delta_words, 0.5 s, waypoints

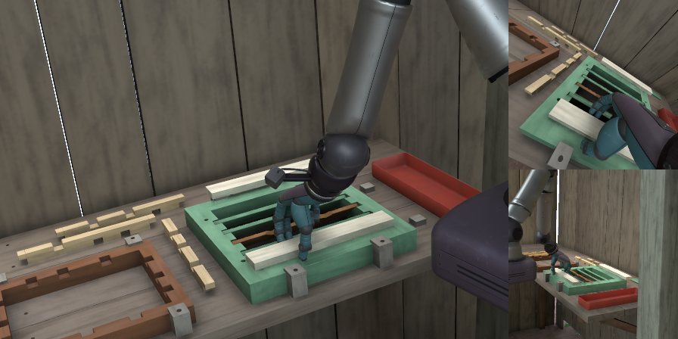R 6 625 1093, -13 99 -5, -40 -1 91, 50, tips 14 14 124, 24 80 125, 6 79 125, -10 40 61, -22 40 56. Base. Camera 680, -4 40 92, 99 10 0

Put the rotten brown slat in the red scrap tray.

R right 3 up 31 away 17 tipaway 5 tipleft 1 close 14t501507500i500490500m500491500r500500504l501499504 B500500500
